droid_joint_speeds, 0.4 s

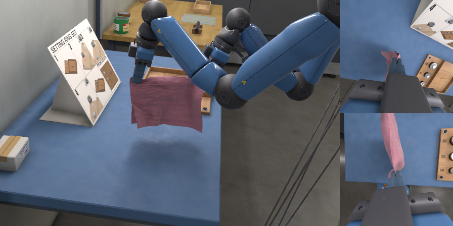R joints -31 10 127 0 -113 1, 452 13 232, 35 22 -91, 51 -86 -1, 2. L joints -10 33 94 0 -113 40, 629 120 233, 23 -4 -97, 49 -86 15, 3. Torso joints 732. Base. Camera 44 1212 722, 35 -83 -44, -90 -42 8

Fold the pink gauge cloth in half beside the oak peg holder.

[0.00, -0.01, 0.04, -0.01, 0.01, -0.02, 0.97, 0.00, -0.01, 0.06, 0.00, 0.00, 0.00, 0.97, 0.000, 0.000, 0.000, 0.000]
